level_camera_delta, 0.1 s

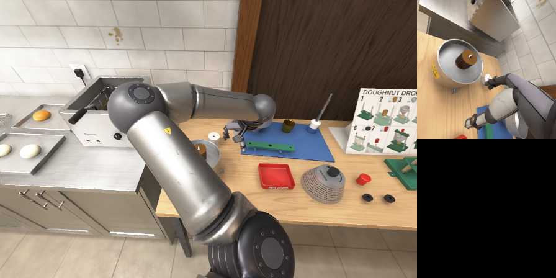R 93 446 426, 14 99 -6, -58 14 81, 76, tips 12 -5 104, 20 84 106, 6 84 105, -8 34 55. Base. Head -61 45. Camera 646, 0 71 71, 100 0 0

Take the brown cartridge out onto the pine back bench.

R434503513502478511499t500500500i500500500m500500500r500500500 B500500500
